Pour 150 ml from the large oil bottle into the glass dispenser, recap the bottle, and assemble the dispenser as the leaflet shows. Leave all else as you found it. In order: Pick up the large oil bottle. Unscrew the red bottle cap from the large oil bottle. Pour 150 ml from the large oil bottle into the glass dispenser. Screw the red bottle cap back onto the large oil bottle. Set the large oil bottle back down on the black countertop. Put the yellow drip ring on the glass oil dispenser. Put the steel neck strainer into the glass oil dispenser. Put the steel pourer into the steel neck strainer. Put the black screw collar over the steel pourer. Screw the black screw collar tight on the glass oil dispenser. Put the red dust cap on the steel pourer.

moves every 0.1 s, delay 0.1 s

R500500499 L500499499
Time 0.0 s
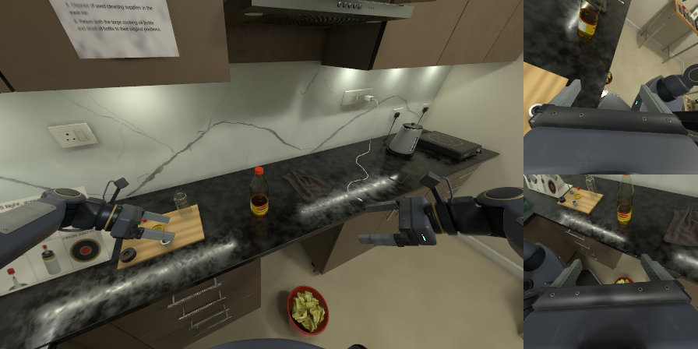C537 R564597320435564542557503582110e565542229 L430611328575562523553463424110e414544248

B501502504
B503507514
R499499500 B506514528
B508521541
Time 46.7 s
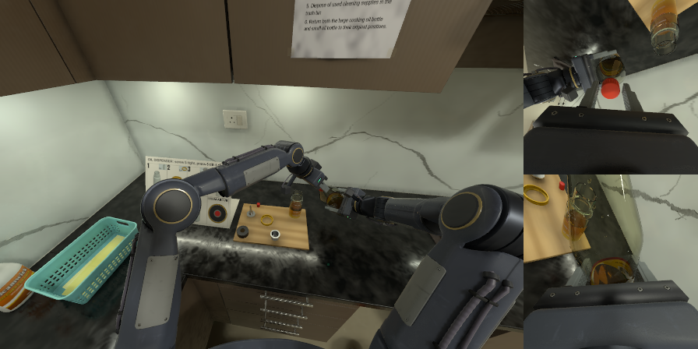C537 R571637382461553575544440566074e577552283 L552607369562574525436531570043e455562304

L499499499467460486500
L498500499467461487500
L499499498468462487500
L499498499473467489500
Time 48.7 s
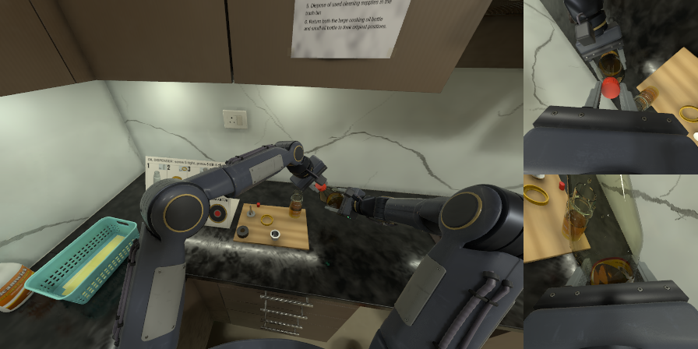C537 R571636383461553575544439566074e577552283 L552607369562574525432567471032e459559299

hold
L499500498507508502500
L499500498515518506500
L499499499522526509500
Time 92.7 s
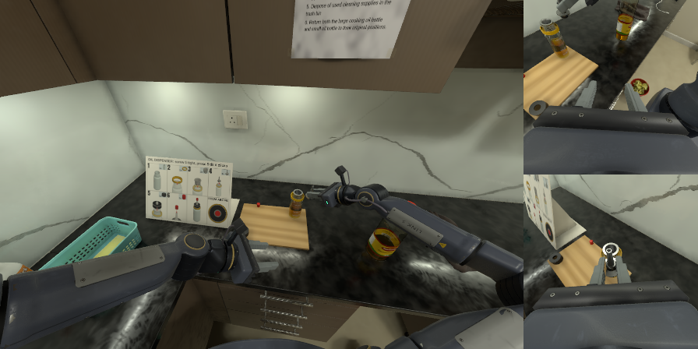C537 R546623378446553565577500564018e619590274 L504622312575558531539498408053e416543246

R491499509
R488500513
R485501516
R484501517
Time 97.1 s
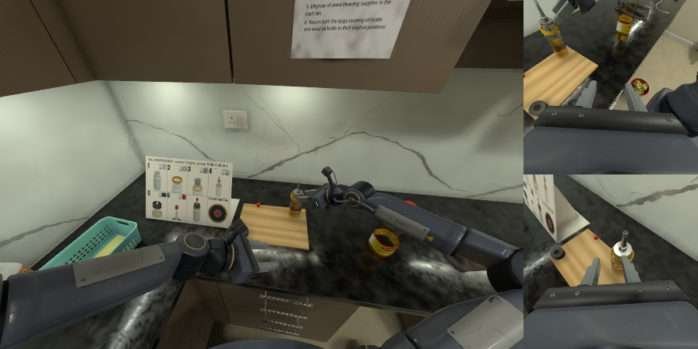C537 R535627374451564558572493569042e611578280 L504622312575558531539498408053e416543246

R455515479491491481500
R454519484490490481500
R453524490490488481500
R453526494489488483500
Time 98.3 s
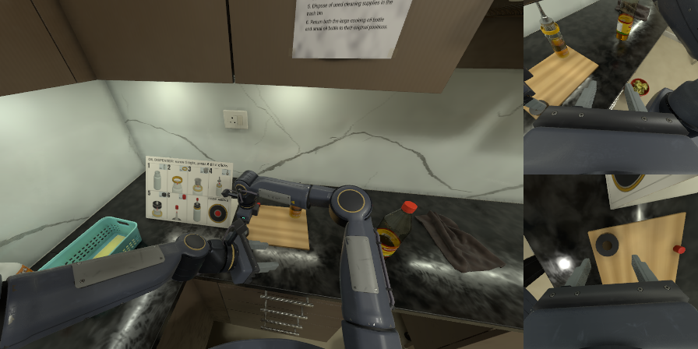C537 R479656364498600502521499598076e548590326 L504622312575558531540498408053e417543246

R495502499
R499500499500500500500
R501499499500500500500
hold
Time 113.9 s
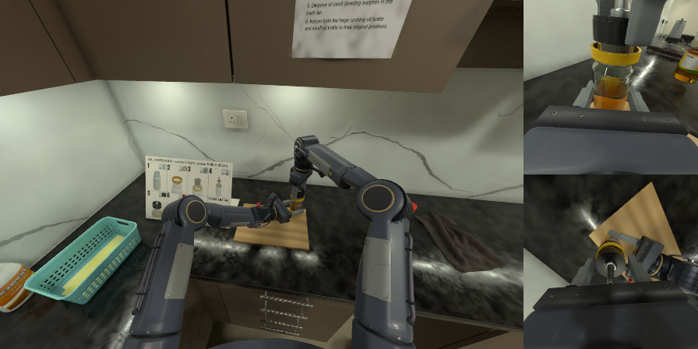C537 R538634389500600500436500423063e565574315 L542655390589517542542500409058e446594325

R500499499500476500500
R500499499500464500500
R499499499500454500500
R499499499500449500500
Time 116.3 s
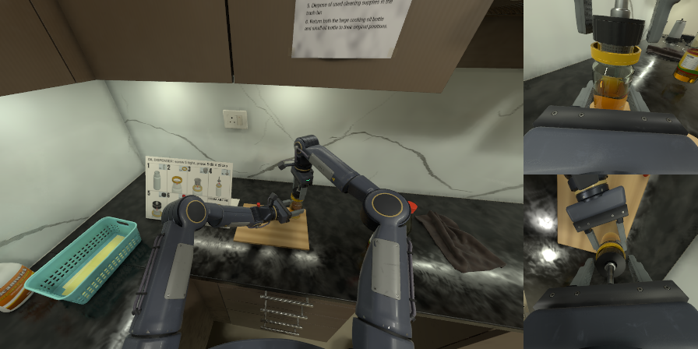C537 R538634388500600499466501594063e573587319 L542655390589517542542500409058e446594325

R499499499501495500500
R500499499
R500500499500500500482
hold
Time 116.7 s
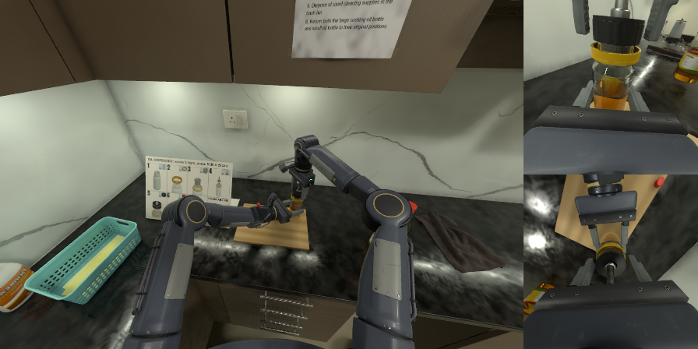C537 R538634388500600500458500591063e573587319 L542655390589517542542500409058e446594325

hold
hold
hold
R499499498
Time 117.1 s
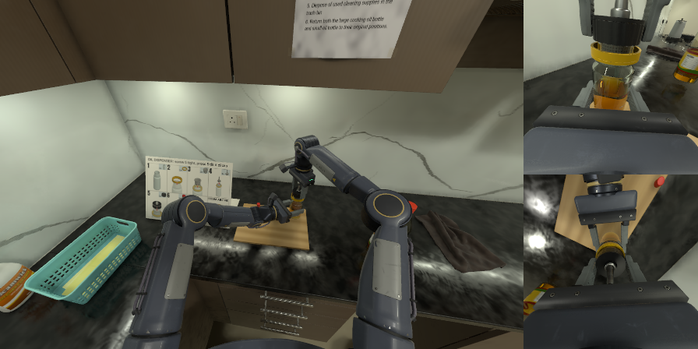C537 R538634389500600500458500591051e573587319 L542655390589517542542500409058e446594325

R499499498500502500493
R499499498499512500504
R499499498499524500500 L500499499500500500500
R499499498500537500500
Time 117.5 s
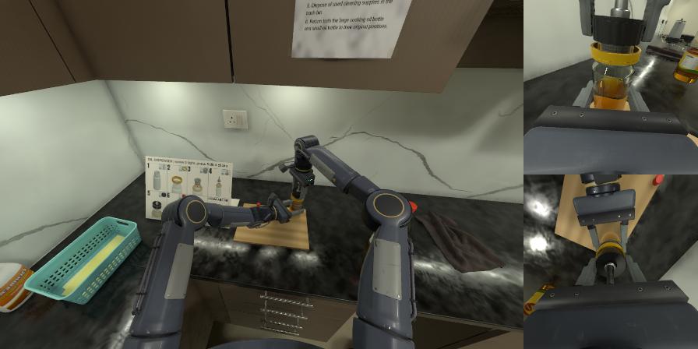C537 R538634389500600500470500595051e573586319 L542655390589517541542500409058e446594325

R499499498500545500500
R499499499499550500500
R499499499499551500500
R499499498500551500500
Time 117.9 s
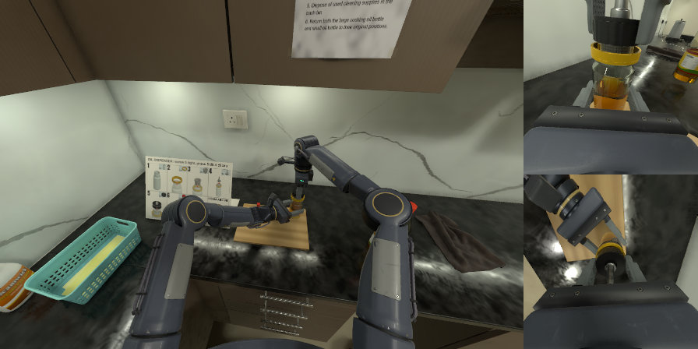C537 R538634389500600499537501593051e572584319 L542655390589517541542500409058e446594325

R499499498500551500500
R499499499500550500500
R499499499500550500500
R499499499500551500500
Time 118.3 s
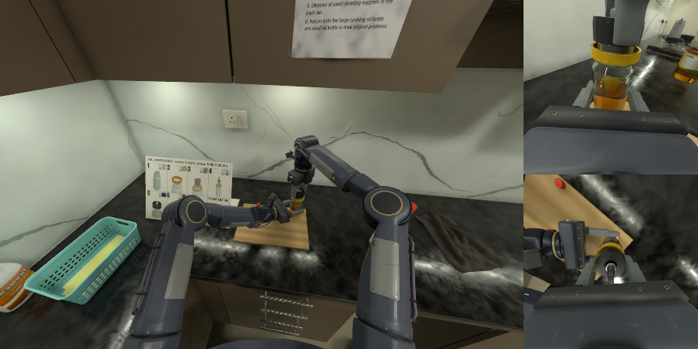C537 R538635388500600499595500532051e571582318 L542655390589517541542500409058e446595325

R499499499500551500500
R499499499500551500500
R499499499500550500500
R499499499500551500500
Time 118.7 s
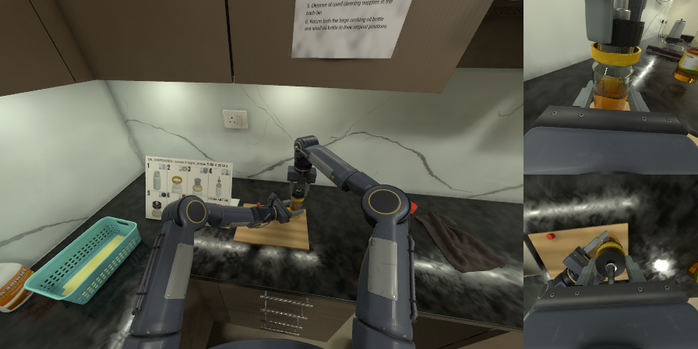C537 R538635388500600499594500465051e570580317 L542655390589517541542500409058e446595325

R500499499500550500500
R500499499500551500500
R499499499500550500500
R499499499500552500500
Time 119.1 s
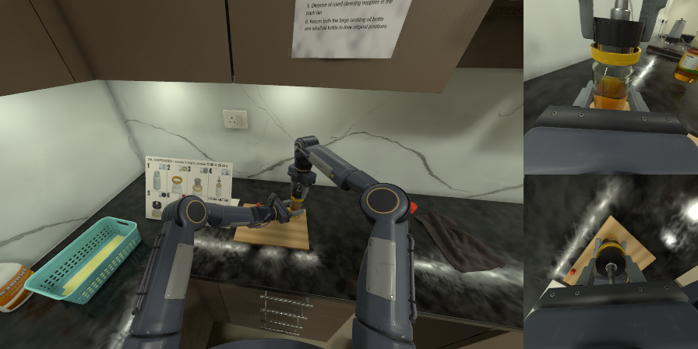C537 R538635389499600499544500410051e568578316 L542655390589517541542500409058e446594325

R499499499500552499500
R500499499500550500500
R500499499500549500500
R500499498500541500500
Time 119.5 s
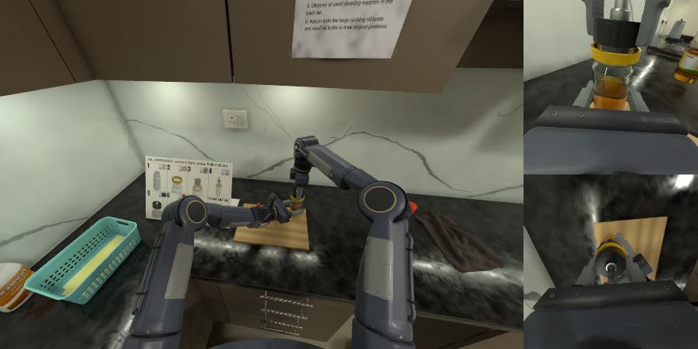C537 R538635389499600500468499405051e567576315 L542655390589517541542500409058e446595325

R499499498500530499500
R499499499500516499500
R500499499
R500499499500501500500
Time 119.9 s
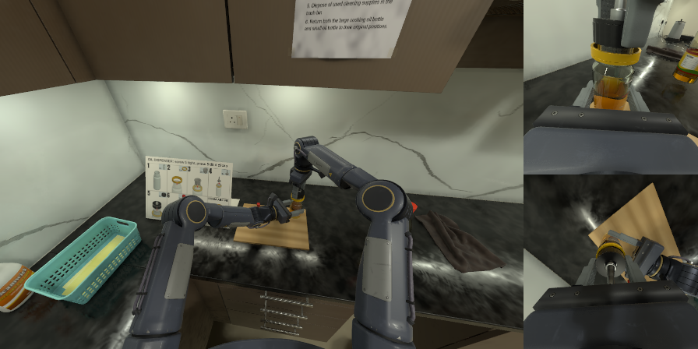C537 R538635389500600500436500423051e566575315 L542655390590517541542500409058e446595325

hold
R500499498500500500512
hold
hold
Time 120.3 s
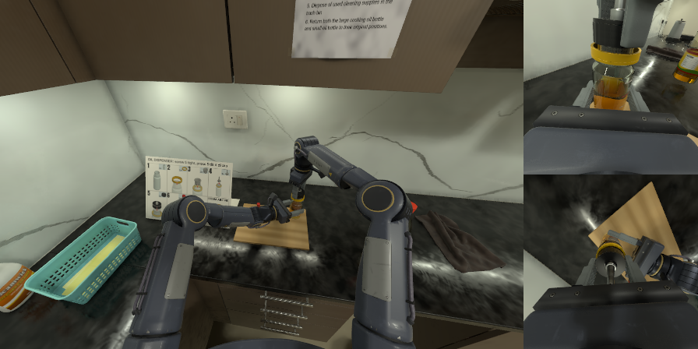C537 R538635388499600500436499424051e566575315 L542655390589517541542500409058e446595325

L499499499
R499499499500498500500
R499499499500488500500
R499499499500476500500
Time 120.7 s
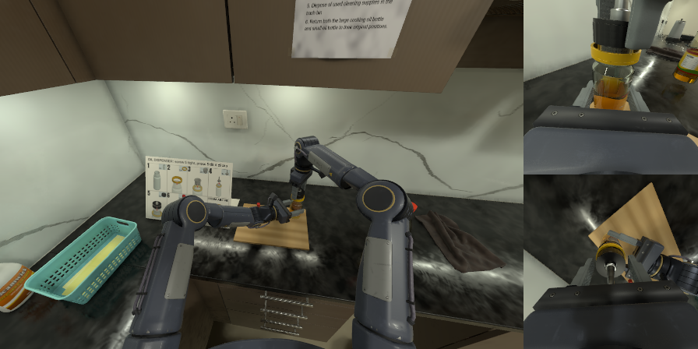C537 R538635388499600500439499421063e566575315 L542655390589517541542500409058e446595325

R500499499501464500500
R500499499501454500500
R500499498500451500500
R499500499500449500500
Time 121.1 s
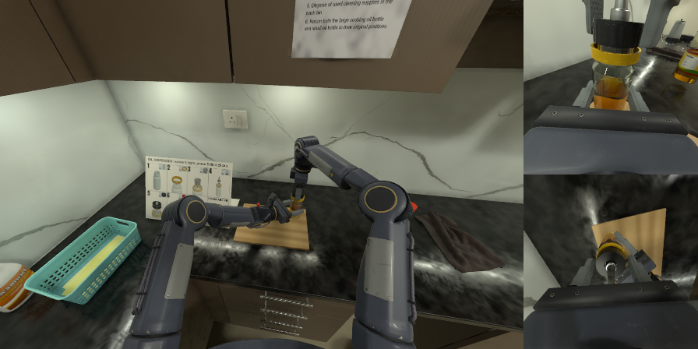C537 R538635388499600500502500400063e568577316 L542655390589517541542500409058e446595325

R499500499501450500500
R499499498501450500500
R500499498500450500500
R499499499500450500500
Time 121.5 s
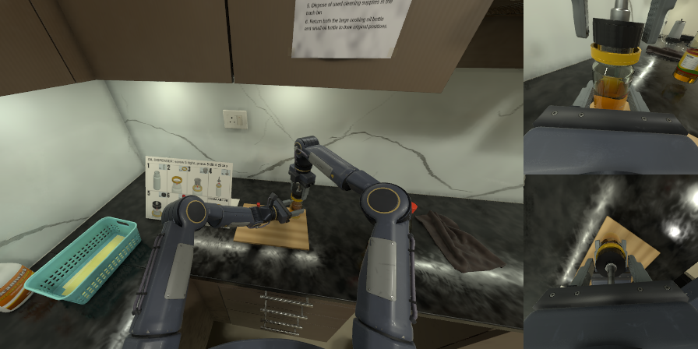C537 R537635388499600500565500424063e569579317 L542655390589517541542500409058e446595325

R499499499500450500500
R500500499500450500500
R500500499500450501500
R500499499501450501500
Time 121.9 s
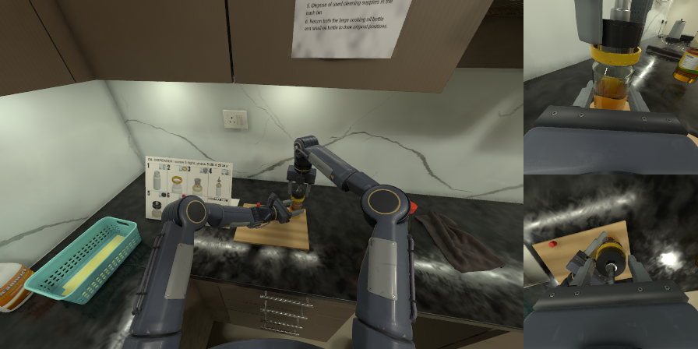C537 R538635388500600499600500490063e570582318 L542655390589517541542500409058e446595325

R499498498501450500500
R499499498500449500500
R499500499500450500500
R499500499500450500500
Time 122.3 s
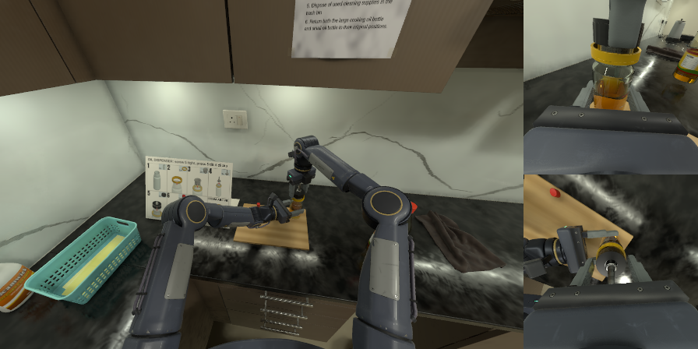C537 R538635388500600499579501562063e572584318 L542655390589517541542500409058e446595325

R500499499500449500500
R500499499500450501500
R499499499501449501500
R499499498501451500500
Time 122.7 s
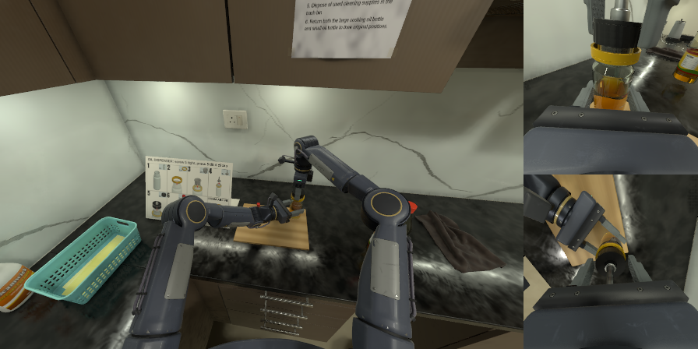C537 R538635388500600499514501599063e573586319 L542655390589517541542500409058e446595325

R499499499500458500500
R499499499500469500500
R499499499500483500500
R500499498
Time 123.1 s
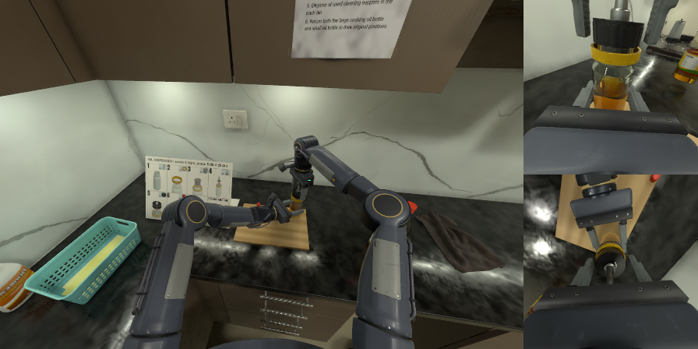C537 R538635389500600499458500591063e573587319 L542655390589517541542500409058e446595325

hold
R500499499500500500482
hold
hold
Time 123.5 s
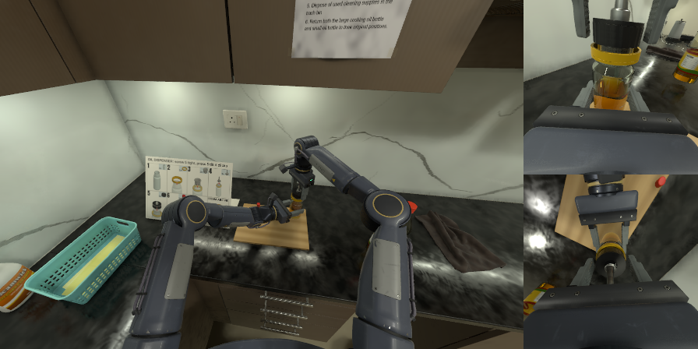C537 R538635389500600499457501590057e573587320 L542655390589517541542500409058e446595325

hold
hold
hold
R499499498500502500493
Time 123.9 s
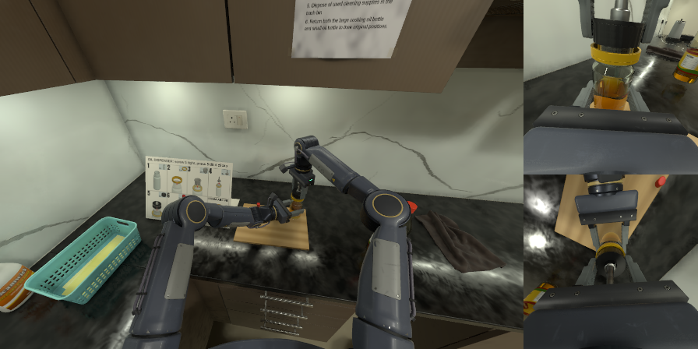C537 R538635389500600499457501590051e573587320 L542655390589517541542500409058e446595325

R499499498500512500504
R499499498500524500500
R499499499500536500500
R499499499500546500500
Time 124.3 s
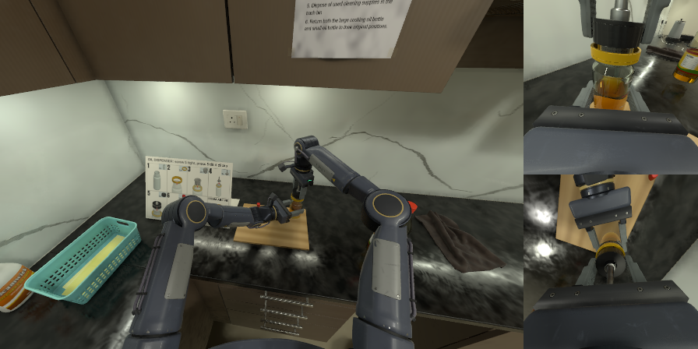C537 R538635388500600499482501598051e573586319 L542655390590517541542500409058e446595325

R499499499500549499500
R499499498500550499500
R499499498500550500500
R500499499500551500500
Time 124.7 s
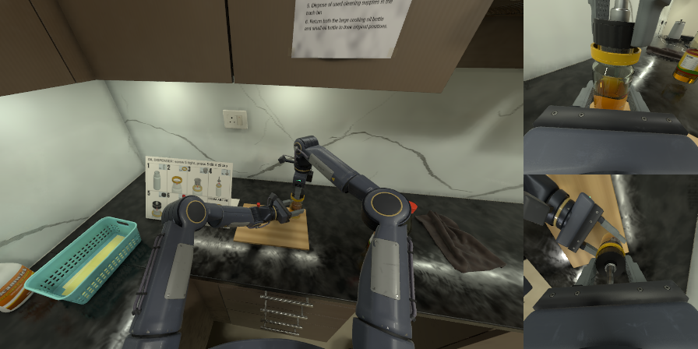C537 R538635388500600499553501585051e572584318 L542655390590517541542500409058e446595325

R499499499500550499500
R499499499500551499500
R499499499500550499500
R500499499500550500500
